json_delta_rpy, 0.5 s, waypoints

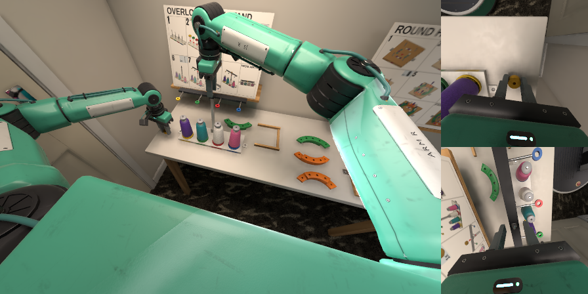R 608 192 251, -1 1 -100, -100 -1 1, 39. L 531 420 32, -1 -1 -100, 17 99 -1, 27. Base. Camera 126 23 585, 56 16 -81, 27 -96 0

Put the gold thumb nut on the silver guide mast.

{"right": {"position": {"x": 31.7, "y": -181.3, "z": 15.7}, "rotation": {"roll": 0.1, "pitch": 0.0, "yaw": 0.0}}, "left": {"position": {"x": 23.8, "y": -40.9, "z": 172.3}, "rotation": {"roll": 0.6, "pitch": 1.4, "yaw": 29.4}, "grip": 0.00}}
